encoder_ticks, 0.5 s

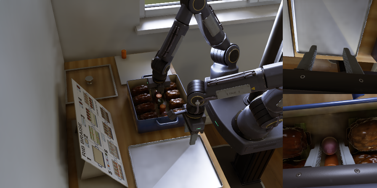R joints -19 36 -12 115 -36 40 130, 407 -187 891, 0 -17 -98, -100 1 0, 32. L joints 7 10 16 109 -25 67 19, 392 229 1052, 0 0 -100, -1 -100 0, 53. Torso joints 538. Base. Camera 729 889 1946, -16 -71 -68, -98 22 0
1833,2459,1914,3356,1634,2509,3526,32,2127,2162,2225,3283,1766,2808,2263,53,538,0,0,2048

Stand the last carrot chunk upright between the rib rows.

1833,2445,1916,3357,1639,2518,3518,47,2127,2162,2225,3283,1766,2808,2263,53,538,0,0,2048
